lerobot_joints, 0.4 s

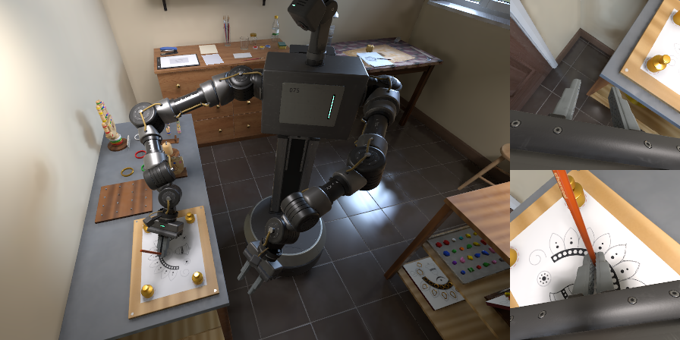R joints 60 66 -86 99 -30 -35 111, 590 -475 37, 64 -9 -77, -14 -99 0, 5. L joints 82 -13 -100 46 -43 -8 -79, 682 -159 100, 42 -42 -80, -71 -70 0, 42. Torso joints 746. Base. Camera 989 -110 883, -71 -7 -70, -12 99 1
{"right_j1.pos": 60.4, "right_j2.pos": 65.8, "right_j3.pos": -85.6, "right_j4.pos": 98.6, "right_j5.pos": -30.4, "right_j6.pos": -35.3, "right_j7.pos": 110.7, "right_grip.pos": 5, "left_j1.pos": 82.0, "left_j2.pos": -12.6, "left_j3.pos": -100.1, "left_j4.pos": 46.1, "left_j5.pos": -42.8, "left_j6.pos": -8.2, "left_j7.pos": -78.6, "left_grip.pos": 38, "t1.pos": 746.2, "forward.pos": 0.0, "left.pos": 0.0, "turn_left.pos": 0.0}

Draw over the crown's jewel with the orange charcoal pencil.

{"right_j1.pos": 60.3, "right_j2.pos": 64.7, "right_j3.pos": -85.3, "right_j4.pos": 99.4, "right_j5.pos": -31.1, "right_j6.pos": -37.0, "right_j7.pos": 111.8, "right_grip.pos": 0, "left_j1.pos": 82.0, "left_j2.pos": -12.7, "left_j3.pos": -100.2, "left_j4.pos": 45.9, "left_j5.pos": -42.8, "left_j6.pos": -8.2, "left_j7.pos": -78.6, "left_grip.pos": 38, "t1.pos": 746.1, "forward.pos": 0.0, "left.pos": 0.0, "turn_left.pos": 0.0}
